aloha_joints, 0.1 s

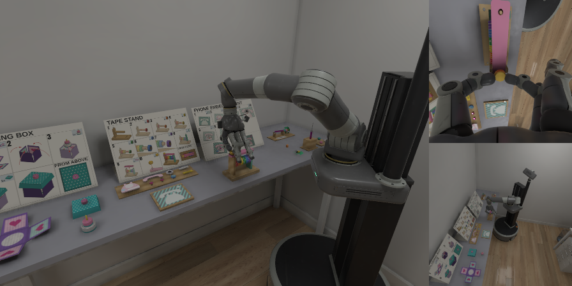R joints -60 56 -91 110 25 105 146, 520 24 131, -9 9 -99, -68 72 13, 17, tips 0 -22 158, 30 103 174, 0 19 160, -30 95 176. Torso joints 657. Base. Camera 370 975 583, 22 -89 -39, -97 -23 -1
[-1.055, 0.983, -1.580, 1.924, 0.434, 1.828, 2.556, 0.11, 0.000, -0.022, 0.158, 0.030, 0.103, 0.174, 0.000, 0.019, 0.160, -0.030, 0.095, 0.176, 0.657, 0.000, 0.000, 0.000]

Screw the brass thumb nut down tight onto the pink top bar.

[-1.050, 0.978, -1.572, 1.921, 0.432, 1.820, 2.538, 0.11, 0.000, -0.023, 0.158, 0.030, 0.102, 0.174, 0.000, 0.020, 0.160, -0.030, 0.095, 0.176, 0.657, 0.000, 0.000, 0.000]
